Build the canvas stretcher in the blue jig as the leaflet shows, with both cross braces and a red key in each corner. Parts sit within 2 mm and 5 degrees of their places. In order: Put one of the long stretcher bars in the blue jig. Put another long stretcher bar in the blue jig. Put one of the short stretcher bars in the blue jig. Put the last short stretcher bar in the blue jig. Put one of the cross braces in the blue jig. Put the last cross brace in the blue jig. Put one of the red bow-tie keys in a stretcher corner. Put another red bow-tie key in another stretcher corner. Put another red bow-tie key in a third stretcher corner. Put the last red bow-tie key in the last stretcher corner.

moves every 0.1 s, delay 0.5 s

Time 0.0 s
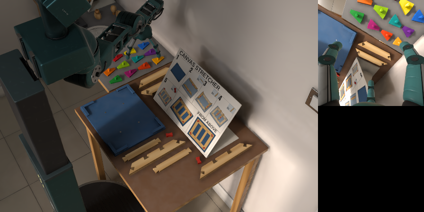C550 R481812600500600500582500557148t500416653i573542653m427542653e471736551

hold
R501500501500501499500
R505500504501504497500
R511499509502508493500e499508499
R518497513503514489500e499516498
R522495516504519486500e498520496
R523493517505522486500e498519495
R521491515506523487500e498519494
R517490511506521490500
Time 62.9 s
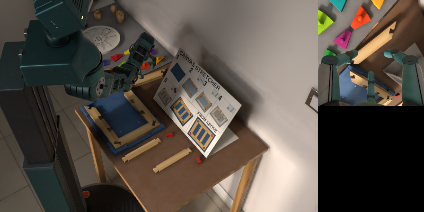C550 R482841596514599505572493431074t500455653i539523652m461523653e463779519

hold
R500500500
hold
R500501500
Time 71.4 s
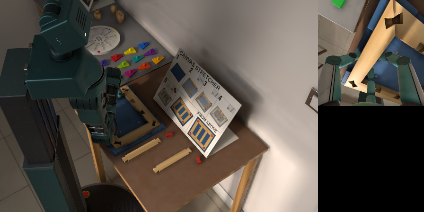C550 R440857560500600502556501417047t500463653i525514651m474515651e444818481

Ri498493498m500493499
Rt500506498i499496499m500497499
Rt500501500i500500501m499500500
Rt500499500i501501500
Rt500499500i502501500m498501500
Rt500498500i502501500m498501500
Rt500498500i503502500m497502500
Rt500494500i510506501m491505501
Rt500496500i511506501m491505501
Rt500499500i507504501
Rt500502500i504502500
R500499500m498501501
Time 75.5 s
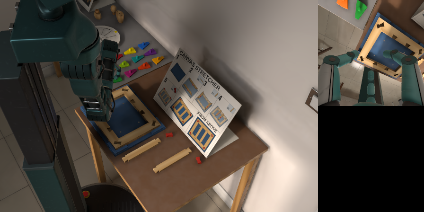C550 R440818560500600502556502417068t500458653i537521652m463521653e444782482

hold
R508502492t500505500i497498500m504498500
R517506483t500503499m504498499
R526510471t500507498i492495498m508495498
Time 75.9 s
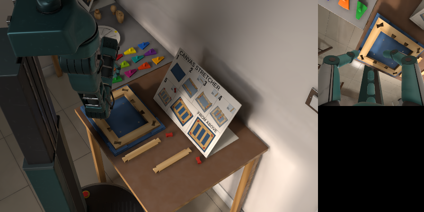C550 R440815560500600502556501417068t500458653i537521652m463521653e444777481

R532513464t500502500i498499500m502499500
R536515460t500503500i497498500m503498500
R536515460t500499501i501501501m498501501
R536515460
R536516460
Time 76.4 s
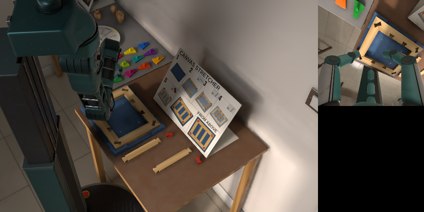C550 R443816557500600502556502417063t500461653i535520652m466520653e444777478

R536516460
R536516460
R536516459498500499500
R536516460
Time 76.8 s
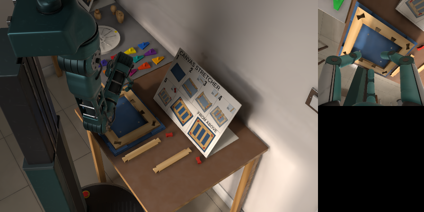C550 R457822542499600502556502417055t500464652i531518652m469518652e444779466

R536516460
R537516460
R537515460
R537515460
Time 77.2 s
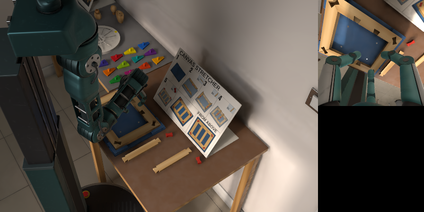C550 R471828525499600503556503417057t500463653i532518652m468519652e441780458

R537515460498499500500
R538516460
R538516460
R537516460
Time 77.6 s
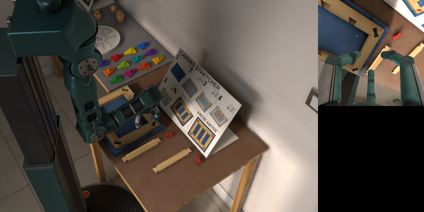C550 R486835509500600502556502417057t500463653i532518652m468519652e440780459

R533516464
R528517469
R519519480
R509520490
